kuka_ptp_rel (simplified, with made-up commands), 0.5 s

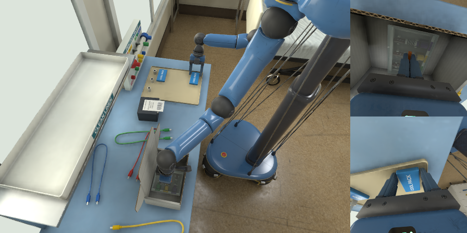R joints -26 23 63 20 -87 -93, 484 65 861, -16 30 -94, -89 -46 0, 61. L joints 82 30 58 0 -88 -53, 157 740 883, 0 0 -100, -48 88 0, 7. Torso joints 786. Base. Camera -78 983 1860, 36 -45 -81, -78 -63 1

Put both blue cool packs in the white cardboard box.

R: PTP_REL {A1 0.05, A2 -0.01, A3 0.05, A4 -0.01, A5 -0.15, A6 -0.27}
R: GRIP(49.5)
L: PTP_REL {A1 0.01, A2 0.14, A3 -0.29, A4 0.08, A5 0.16, A6 0.00}
L: GRIP(21.9)
